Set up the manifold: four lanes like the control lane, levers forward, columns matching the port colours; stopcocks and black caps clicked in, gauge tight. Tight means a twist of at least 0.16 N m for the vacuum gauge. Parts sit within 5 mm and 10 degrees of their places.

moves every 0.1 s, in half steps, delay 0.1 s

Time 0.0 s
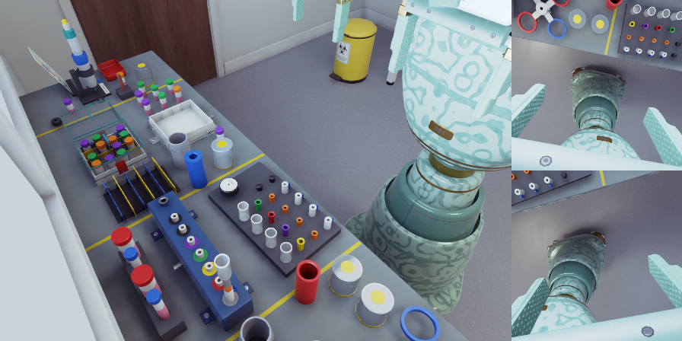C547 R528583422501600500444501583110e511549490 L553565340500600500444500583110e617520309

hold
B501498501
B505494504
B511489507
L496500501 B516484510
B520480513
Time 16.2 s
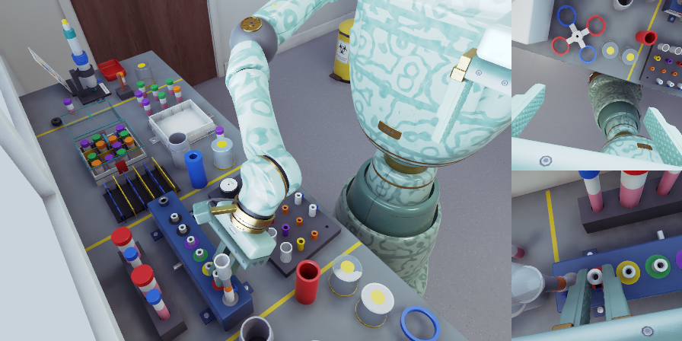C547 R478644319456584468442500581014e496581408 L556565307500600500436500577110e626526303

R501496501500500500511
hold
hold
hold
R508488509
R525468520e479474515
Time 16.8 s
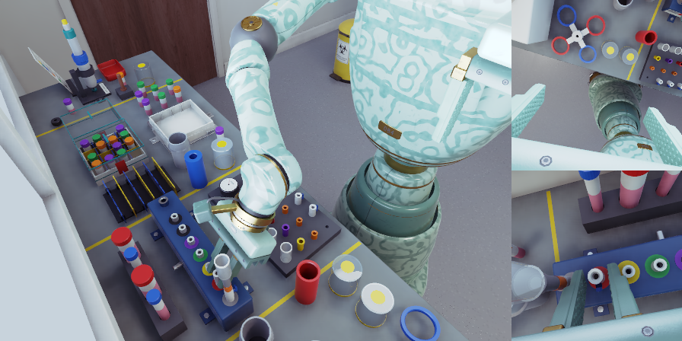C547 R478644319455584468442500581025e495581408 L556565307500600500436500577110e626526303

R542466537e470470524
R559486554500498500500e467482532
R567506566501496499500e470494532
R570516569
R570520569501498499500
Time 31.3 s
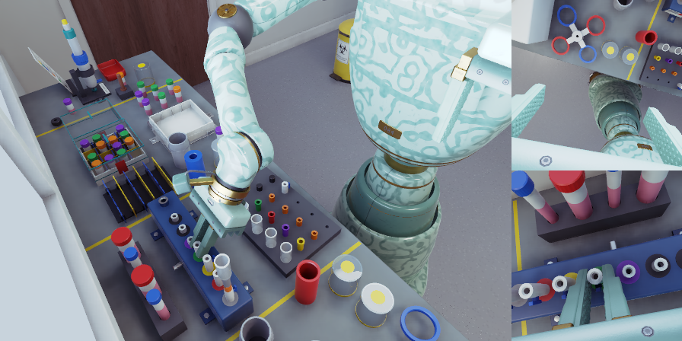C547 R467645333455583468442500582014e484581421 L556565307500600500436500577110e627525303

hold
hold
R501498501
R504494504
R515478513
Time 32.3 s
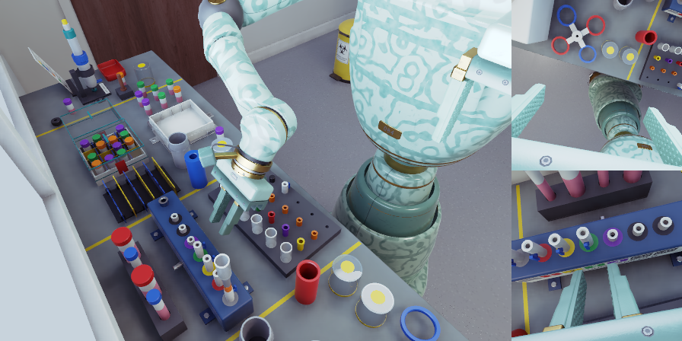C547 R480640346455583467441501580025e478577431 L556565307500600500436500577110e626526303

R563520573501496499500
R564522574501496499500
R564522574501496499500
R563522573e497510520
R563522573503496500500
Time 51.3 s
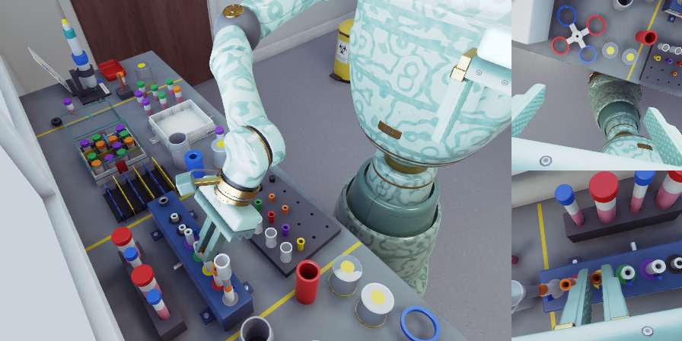C547 R472637326456584468442500581012e488579415 L556565307500600500436500577110e626526303

R501504501
R501502501501500499500
hold
hold
R501502501500500500510
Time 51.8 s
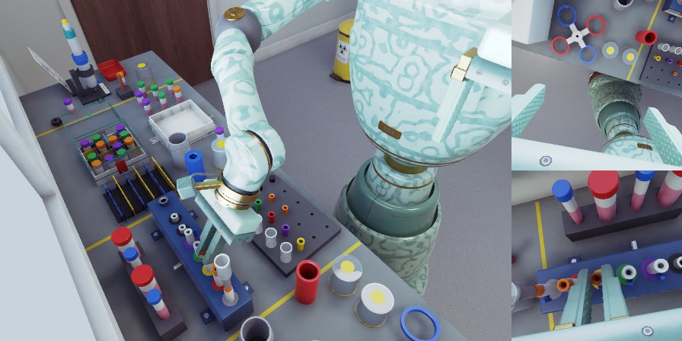C547 R472638326456584469442500581012e489580415 L556565307500600500436500577110e626526302

hold
hold
hold
R504494504
R518476516e489480508
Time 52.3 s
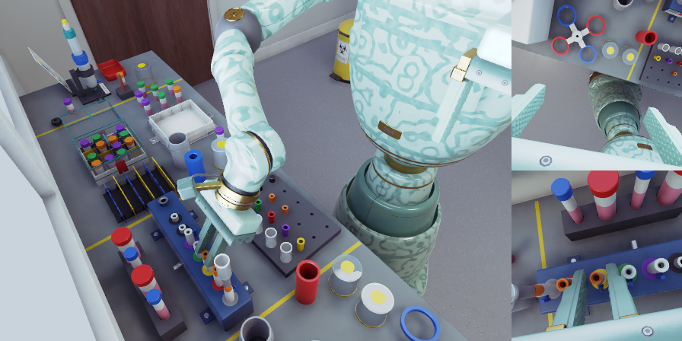C547 R472639326456584469442500581022e489580415 L556565307500600500436500577110e626526303

R534464529e479472521
R550482549500498500500e473484532
R563510567501496499500
R566526573500496500500
R566534573500496500500
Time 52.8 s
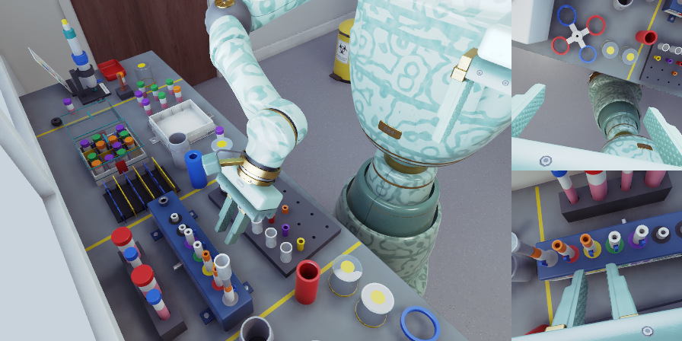C547 R484636338457584467440500580022e482578425 L556565307500600500436500577110e627526303

R567538574500496500500
R567538574501496499500
R566540573501496499500e496518518
R564544568500496500500
R553544557
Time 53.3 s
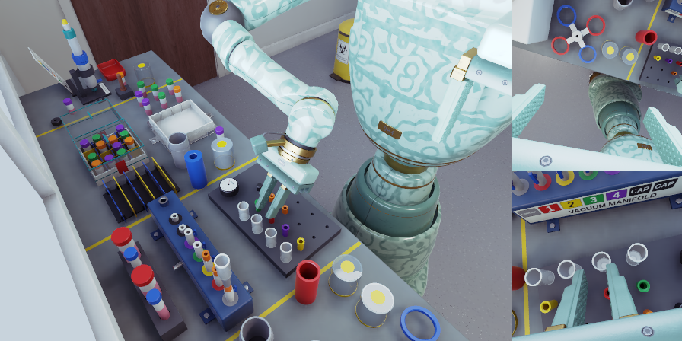C547 R500645356458584466437500578022e480582431 L556565307500600500436500577110e627526303

R541542541
R524524521
hold
R501500501
hold
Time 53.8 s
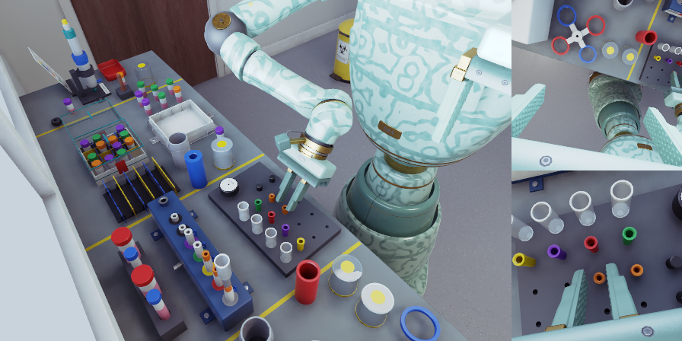C547 R509653365458584465437500577022e481588432 L556565307500600500436500577110e627526303

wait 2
R500518500
R499534501
R499524501
R500508500
hold
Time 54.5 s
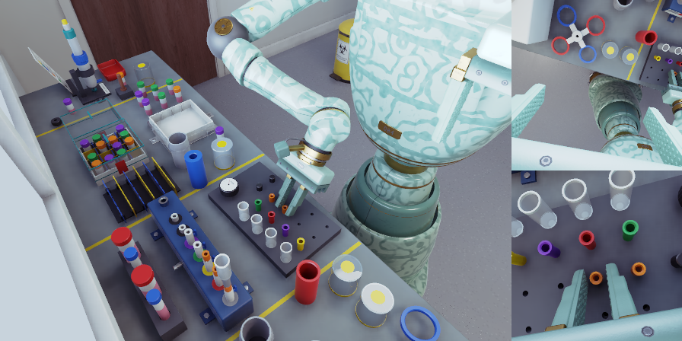C547 R509658365458584465437500577022e482591433 L556565307500600500436500577110e626526303

hold
R500498500501500501487
hold
hold
hold
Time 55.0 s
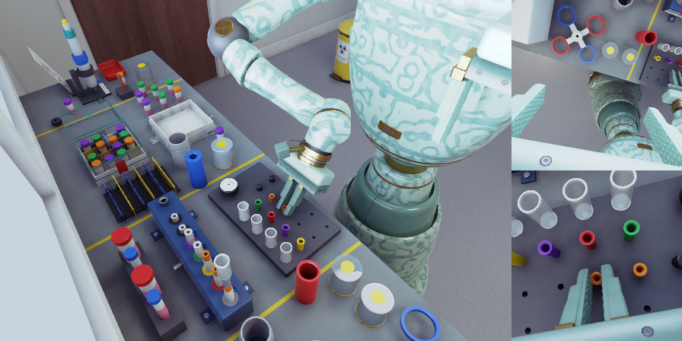C547 R509658365457584466437499577012e482591432 L556565307500600500436500577110e627526303

R501496501500500500496
R501480501
R497460500
R485444490e486458500
R468434476
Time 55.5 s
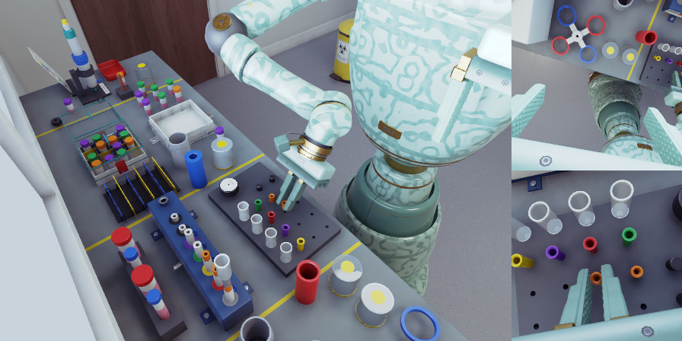C547 R507651364458584466437499577012e480586432 L556565307500600500436500577110e627526303

R451444461500502500500
R437460450499506499500
R428468444499506499500
R427470446500504500500
R427470446499504501500
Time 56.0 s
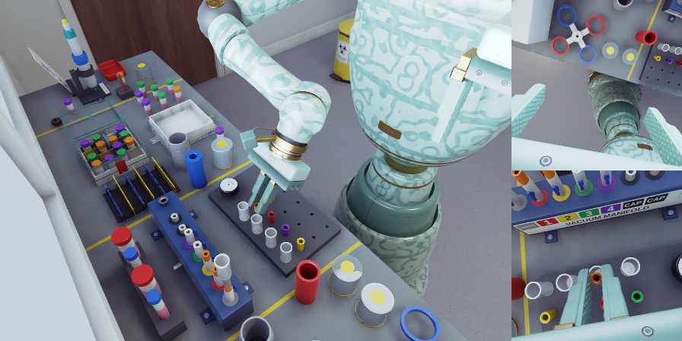C547 R492640352457584468439500580012e479579432 L556565307500600500436500577110e627526302

R428472444497504500500
R426476444497504500500
R427482446e513490470
R437492453499502501500
R449500463
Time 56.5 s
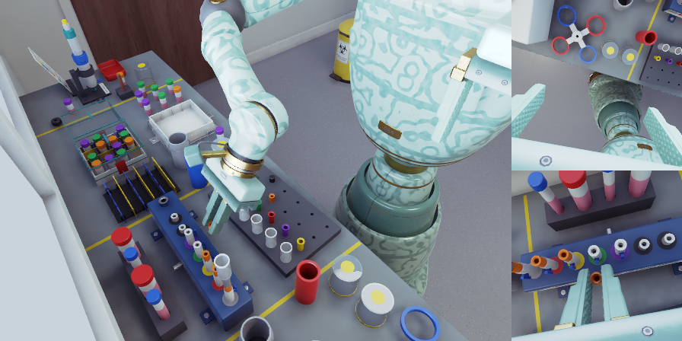C547 R472634337457584468442501582012e481576426 L556565307500600500436500577110e627526303

R472502480
R492500494
hold
hold
R500508500
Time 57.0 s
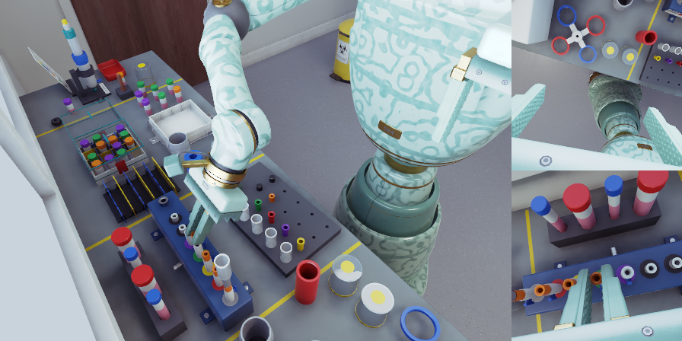C547 R467634333456584468443501582012e483577423 L556565307500600500436500577110e627526303

R500514500
R500518500
R501518501
R501512501
hold
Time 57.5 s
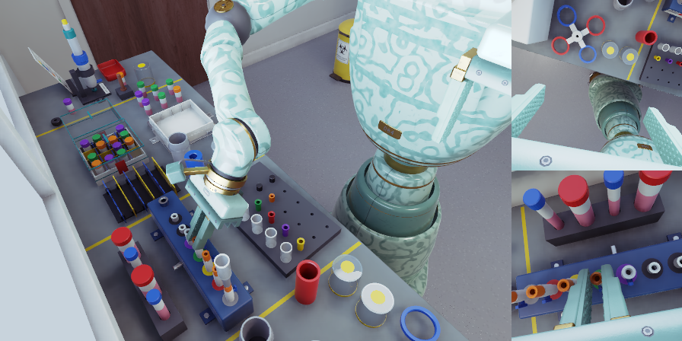C547 R467638333456584468443501582012e484579422 L556565307500600500436500577110e627526303

hold
hold
R501502501501500499510
hold
hold
hold
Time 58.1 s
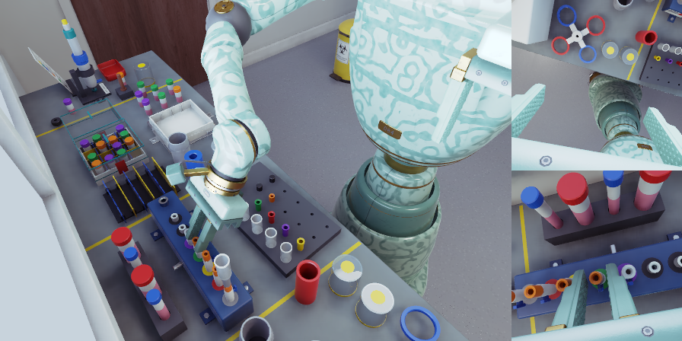C547 R467639333457584468443501582022e484579422 L556565307500600500436500577110e626526302

R510486507
R525466520
R542470540500498500500
R555496561501496501500
R562522574501496501500e477502548
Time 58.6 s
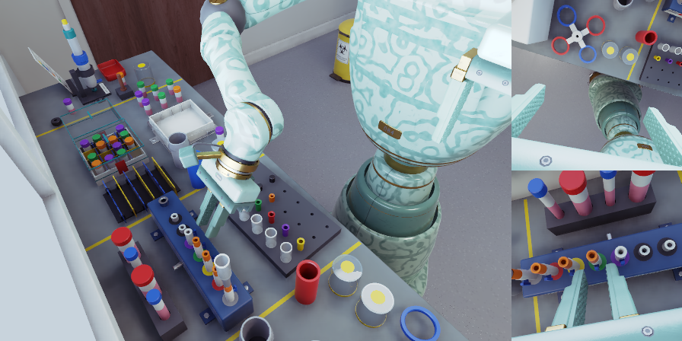C547 R474634339457584468442501581022e481577426 L556565307500600500436500577110e627526303

R563534578500496500500e480508545
R563538578500496500500
R562538577503496500500
R562538577503496500500
R563542576501494499500
